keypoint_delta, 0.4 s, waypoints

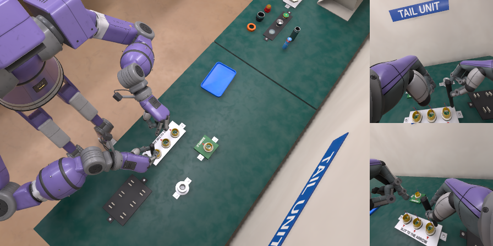R -78 978 281, 38 71 59, 86 -3 -52, 3, tips 15 34 124, 16 60 126, 7 44 66, -10 42 59. L -56 931 335, 0 88 -48, -87 24 43, 0, tips 21 -44 81, 17 -47 124, 6 -43 75, -10 -40 66. Base. Camera 1128, 4 93 37, 100 -5 0

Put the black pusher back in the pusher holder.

R551496437524500486514500487t500506498i501493498m500500501r500500500 L551516595483488481487494489t500500500i500501500m500501500r500500500 B500500500
